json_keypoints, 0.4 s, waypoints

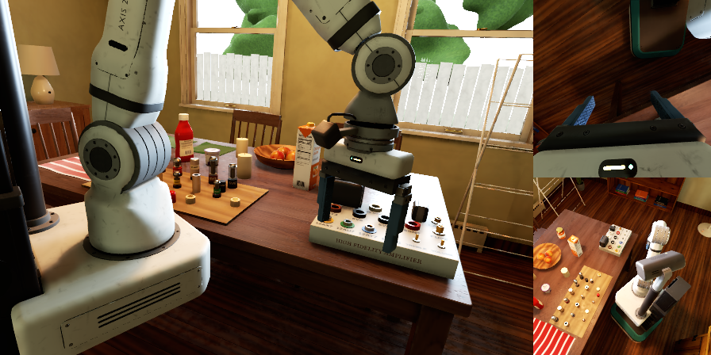R 266 -324 190, 0 0 -100, 0 100 0, 101. Base. Camera -117 -536 400, 65 69 -32, 74 -67 6
{"arm": {"points": [266.1, -323.7, 309.6, 266.1, -384.6, 189.8, 265.6, -263.3, 189.5]}, "base": [0.0, 0.0, 0.000]}

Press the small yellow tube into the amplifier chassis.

{"arm": {"points": [319.4, -238.7, 314.2, 319.9, -270.2, 194.1, 318.8, -206.9, 194.2]}, "base": [0.1, 0.0, 0.000]}
